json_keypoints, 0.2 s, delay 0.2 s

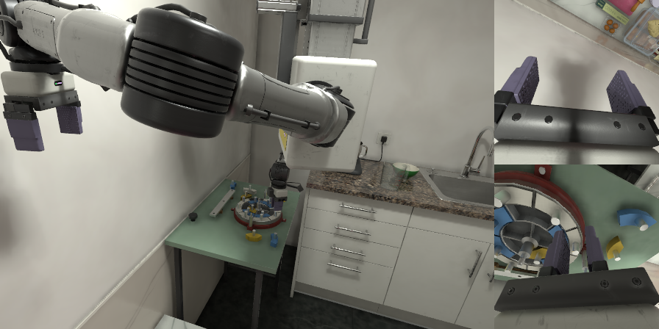R 45 -325 932, 0 0 -100, -29 96 0, 24. L 525 357 1427, 0 0 -100, 0 100 0, 94. Base. Camera 183 813 1572, 1 -93 -36, -100 -3 6
{"right": {"points": [45.2, -324.4, 1052.5, 51.6, -345.8, 932.5, 38.9, -303.6, 932.4]}, "left": {"points": [525.4, 357.4, 1546.6, 525.5, 414.2, 1426.5, 525.5, 300.2, 1426.7]}, "base": [0.0, 0.0, 0.000]}

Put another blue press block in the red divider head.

{"right": {"points": [48.5, -227.0, 1043.4, 59.7, -251.5, 923.4, 37.5, -202.8, 923.4]}, "left": {"points": [525.4, 358.1, 1546.8, 525.4, 415.0, 1426.7, 525.5, 301.0, 1426.8]}, "base": [0.0, -0.1, 0.000]}
